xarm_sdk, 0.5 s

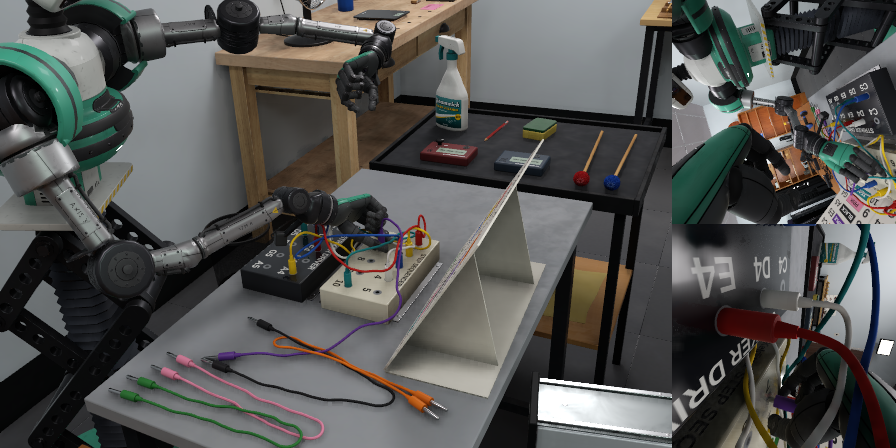R 593 -10 862, 76 -23 -61, 29 96 0, 10, tips 15 29 124, 15 64 125, 7 43 73, -10 40 66, -21 39 59. L 562 202 1075, 26 -86 -43, 95 30 -1, 8, tips 15 -30 124, 15 -63 125, 6 -43 74, -10 -40 66, -22 -39 59. Base. Camera 580 -1249 1550, -6 89 -46, 100 3 -7
right.set_servo_cartesian([592.6, -10.5, 861.7, -179.7, 52.7, 163.5])
right.set_gripper_position(87)
right.move_thumb(14.6, 28.9, 124.5)
right.move_index(15.3, 64.4, 125.4)
right.move_middle(6.6, 43.0, 73.4)
right.move_ring(-9.7, 40.4, 65.9)
right.move_little(-21.2, 39.2, 59.3)
left.set_servo_cartesian([562.2, 202.3, 1074.5, -178.4, 64.5, 108.7])
left.set_gripper_position(74)
left.move_thumb(15.3, -29.9, 124.1)
left.move_index(15.2, -63.3, 125.4)
left.move_middle(6.3, -43.3, 74.1)
left.move_ring(-9.9, -40.4, 65.8)
left.move_little(-21.5, -38.8, 59.4)
base.move(0.0, 0.0, 0.0)

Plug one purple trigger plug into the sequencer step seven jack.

right.set_servo_cartesian([592.4, -11.8, 874.3, -179.6, 52.7, 163.5])
right.move_thumb(14.5, 29.1, 124.4)
right.move_index(15.2, 64.1, 125.4)
right.move_middle(5.6, 44.0, 74.3)
right.move_ring(-9.7, 40.5, 65.9)
right.move_little(-20.7, 39.5, 59.2)
left.set_servo_cartesian([562.5, 202.2, 1074.4, -178.4, 64.4, 108.8])
left.set_gripper_position(75)
left.move_thumb(15.1, -29.4, 124.5)
left.move_index(15.2, -63.1, 125.9)
left.move_middle(6.2, -43.4, 74.0)
left.move_ring(-9.9, -40.3, 65.2)
left.move_little(-21.0, -39.5, 58.8)
base.move(0.1, 0.0, 0.0)
